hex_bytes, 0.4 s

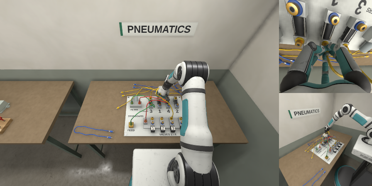R 190 852 665, -17 98 14, -75 -22 63, 8, tips 0 -6 141, 9 -2 144, 10 10 145, -10 11 144, -9 -2 145. Base. Camera 933, 0 77 64, 100 0 0

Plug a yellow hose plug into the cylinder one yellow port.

8027FE804800800800EB880076384A8DE7BD88A88D8BF8827798B787C71B7BD8907FC8007FF
